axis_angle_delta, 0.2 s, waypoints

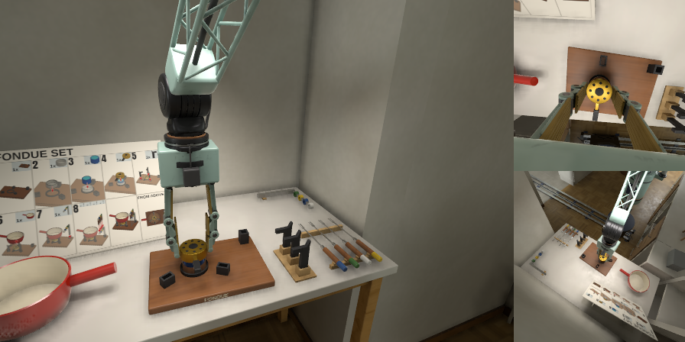R 1034 143 811, 0 0 -100, -5 -100 0, 62. Camera 462 223 1200, 87 -36 -34, -37 -93 3

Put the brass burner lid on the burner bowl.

position: 0.0 0.0 -0.5; rotation: 0.13 -0.99 0.08 0.1; gripper: 5.3
